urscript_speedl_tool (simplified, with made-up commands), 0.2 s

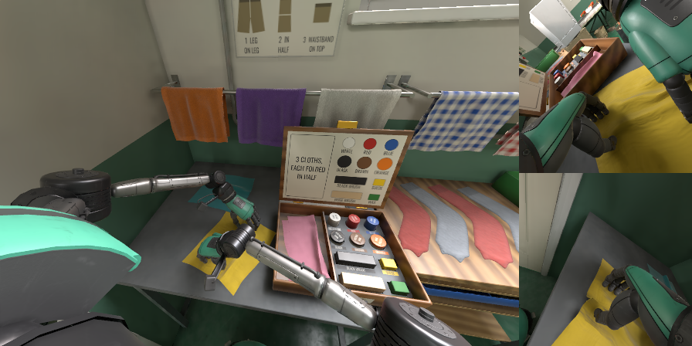R -160 578 264, -2 100 2, -91 -2 42, 45, tips 15 20 124, 22 81 125, 3 80 125, -13 78 122, -27 80 109. L -71 578 399, 2 100 -1, -90 3 43, 43, tips 15 -20 124, 21 -79 126, 4 -78 125, -12 -78 122, -28 -80 109. Base. Head 26 35. Camera 593, -1 62 79, 100 2 0

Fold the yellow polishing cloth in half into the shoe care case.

right: speedl(in_tool([0.000, 0.000, 0.000, 0.00, 0.00, 0.00]), a=5)
right: rq_move(111)
right: set_thumb([0.000, 0.033, 0.000])
right: set_index([-0.001, -0.017, 0.000])
right: set_middle([0.005, -0.014, -0.002])
right: set_ring([0.000, -0.011, 0.000])
right: set_little([0.000, -0.008, 0.001])
left: speedl(in_tool([0.000, 0.000, 0.000, 0.00, 0.00, 0.00]), a=5)
left: rq_move(122)
left: set_thumb([0.002, -0.020, -0.001])
left: set_index([0.000, 0.018, 0.002])
left: set_middle([0.000, 0.012, -0.001])
left: set_ring([0.000, 0.011, 0.000])
left: set_little([0.000, 0.012, 0.000])
set_base([0.000, 0.000, 0.00])
set_head([0.00, 0.00])
